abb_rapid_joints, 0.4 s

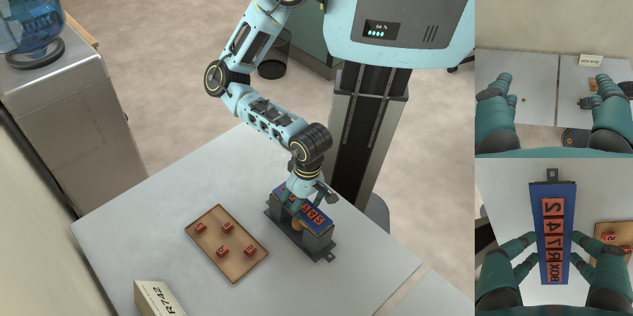R joints 14 35 -46 117 35 -98 91, 344 -145 118, 0 0 -100, 79 -61 0, 44, tips 18 -30 130, 19 30 130, -19 31 130, -19 -30 130. L joints 64 64 -27 135 -98 81 -58, 449 158 554, 66 -44 -61, -54 -84 1, 112, tips 19 66 131, 19 -66 131, -19 -66 131, -19 66 131. Torso joints 792. Base. Camera 863 -133 882, -63 -20 -75, -25 97 -6
T_ROB_R: MoveAbsJ [13.7,35.4,-46.0,117.3,34.5,-98.2,90.6], vmax, fine, tool0;
T_ROB_R: g_MoveTo 44.0;
T_ROB_R: Set_thumb [18.2,-29.9,130.2];
T_ROB_R: Set_index [18.6,30.3,130.3];
T_ROB_R: Set_middle [-18.6,30.6,130.1];
T_ROB_R: Set_ring [-18.6,-29.8,130.3];
T_ROB_L: MoveAbsJ [64.2,64.0,-27.2,135.0,-98.2,80.6,-58.3], vmax, fine, tool0;
T_ROB_L: g_MoveTo 111.7;
T_ROB_L: Set_thumb [18.6,66.1,131.0];
T_ROB_L: Set_index [18.6,-66.2,131.0];
T_ROB_L: Set_middle [-18.6,-66.2,131.0];
T_ROB_L: Set_ring [-18.6,66.2,131.0];
Set_torso [791.6];
Set_base [0.0,0.0,0.0];

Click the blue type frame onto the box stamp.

T_ROB_R: MoveAbsJ [14.2,35.7,-46.0,118.2,35.2,-99.0,91.3], vmax, fine, tool0;
T_ROB_R: g_MoveTo 29.3;
T_ROB_R: Set_thumb [18.3,-15.0,127.0];
T_ROB_R: Set_index [18.6,7.1,124.3];
T_ROB_R: Set_middle [-18.6,8.3,124.6];
T_ROB_R: Set_ring [-18.6,-8.0,124.7];
T_ROB_L: MoveAbsJ [64.1,64.2,-27.1,135.2,-98.0,80.6,-58.1], vmax, fine, tool0;
